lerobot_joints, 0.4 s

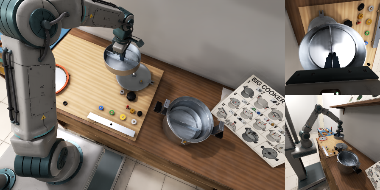R joints -17 33 -27 95 18 56 74, 592 -22 990, 0 0 -100, -100 1 0, 3. Torso joints 533. Base. Camera 100 -247 1626, 46 7 -88, 36 -93 11
{"j1.pos": -17.2, "j2.pos": 33.5, "j3.pos": -27.3, "j4.pos": 95.3, "j5.pos": 18.0, "j6.pos": 55.7, "j7.pos": 73.7, "grip.pos": 2, "t1.pos": 532.8, "forward.pos": 0.0, "left.pos": 0.0, "turn_left.pos": 0.0}

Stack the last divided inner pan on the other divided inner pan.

{"j1.pos": -8.6, "j2.pos": 29.8, "j3.pos": -29.0, "j4.pos": 98.5, "j5.pos": 16.9, "j6.pos": 56.3, "j7.pos": 63.7, "grip.pos": 0, "t1.pos": 532.9, "forward.pos": 0.0, "left.pos": 0.0, "turn_left.pos": 0.0}
